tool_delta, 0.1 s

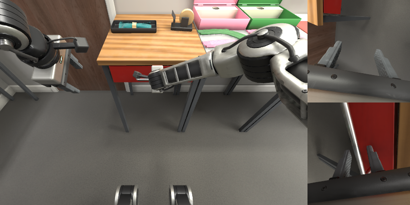R 14 459 504, -1 67 74, -1 -74 67, 34. L -238 282 315, 0 91 43, 1 43 -90, 70. Base. Head 0 52. Camera 1172, 0 79 62, 100 0 0

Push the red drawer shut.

R499499481 L500500500 B500500500
